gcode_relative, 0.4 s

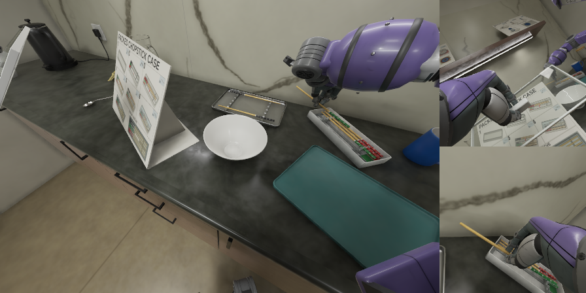R 539 -474 270, 8 -25 -96, 9 -96 26, 1, tips 15 39 124, 24 55 126, 7 55 125, -10 42 56. L 538 280 482, 24 -61 -76, -27 71 -65, 7, tips 16 -33 125, 21 -55 125, 4 -55 125, -12 -53 121. Base. Head -14 49. Camera 179 -20 557, 64 -16 -75, -25 -97 0

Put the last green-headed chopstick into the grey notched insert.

T1 G91 G1 X-66.7 Y-53.3 Z-15.2 A-1.8 B-0.7 C-6.7 S0.0
T2 G91 G1 X0.0 Y0.0 Z0.0 A0.0 B0.0 C0.0 S0.0
